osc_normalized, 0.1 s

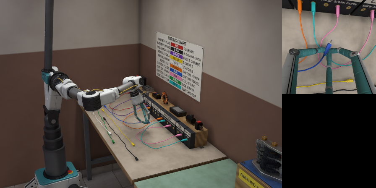R 518 -482 86, 30 -20 -93, -55 -84 1, 5, tips 0 -18 198, 5 2 200, -2 2 198. Base. Camera -430 -2183 997, 44 83 -34, 88 -47 0

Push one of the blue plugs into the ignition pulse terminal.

[0.129, -0.019, -0.016, -0.002, -0.002, 0.145, 0.79, 0.000, 0.000, 0.000, 0.000, 0.000, 0.000, 0.000, 0.000, 0.000, 0.000, 0.000, 0.000]
